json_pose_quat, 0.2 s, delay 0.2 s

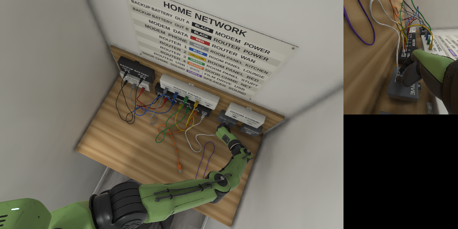R 260 -678 871, 57 -54 -62, 74 67 10, 1, tips 16 36 123, 17 61 126, 7 45 63, -10 43 56. Base. Camera 60 -302 2063, 29 -11 -95, -37 -93 -1
{"arm": {"position": [0.260, -0.678, 0.871], "rotation": [0.417, 0.383, 0.813, -0.136], "gripper": 0.001, "thumb": [0.016, 0.036, 0.123], "index": [0.017, 0.061, 0.126], "middle": [0.007, 0.045, 0.063], "ring": [-0.010, 0.043, 0.056]}, "base": [0.000, 0.000, 0.000]}

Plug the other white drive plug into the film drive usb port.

{"arm": {"position": [0.261, -0.682, 0.872], "rotation": [0.417, 0.381, 0.813, -0.139], "gripper": 0.007, "thumb": [0.016, 0.032, 0.123], "index": [0.017, 0.065, 0.126], "middle": [0.007, 0.045, 0.062]}}
